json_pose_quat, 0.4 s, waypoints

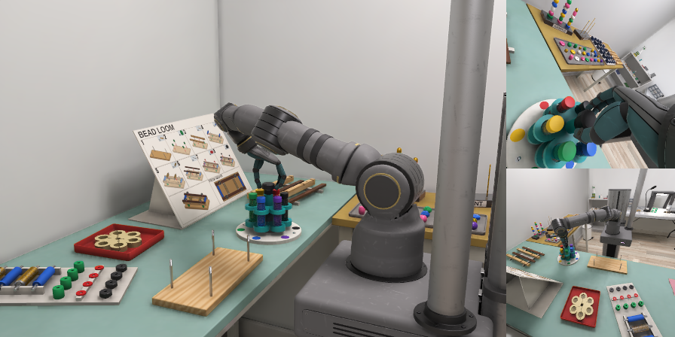R 444 -311 138, 1 0 -100, -93 -36 -1, 35, tips 13 15 104, 18 63 105, 3 63 105. Base. Camera -102 894 501, 43 -87 -23, -90 -44 -1
{"arm": {"position": [0.444, -0.311, 0.138], "rotation": [0.001, -0.826, 0.564, -0.003], "gripper": 0.035, "thumb": [0.013, 0.015, 0.104], "index": [0.018, 0.063, 0.105], "middle": [0.003, 0.063, 0.105]}, "base": [0.000, 0.000, 0.000]}

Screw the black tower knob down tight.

{"arm": {"position": [0.446, -0.309, 0.139], "rotation": [-0.001, -0.984, 0.179, -0.002], "gripper": 0.044, "thumb": [0.012, 0.011, 0.104], "index": [0.017, 0.067, 0.105], "middle": [0.003, 0.068, 0.105]}}
